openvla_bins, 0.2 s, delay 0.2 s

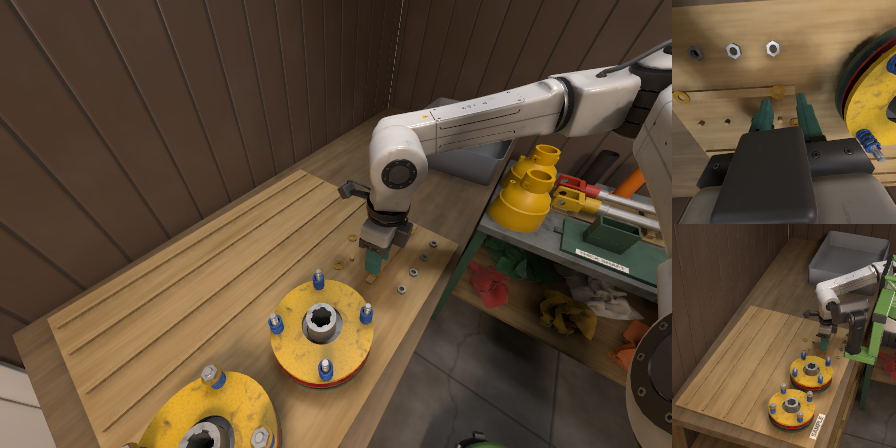R 84 73 504, 0 72 69, -52 59 -62, 34. Base. Camera 1303, 0 -72 -70

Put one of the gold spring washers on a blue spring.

128 128 129 128 128 128 92 128 128 128
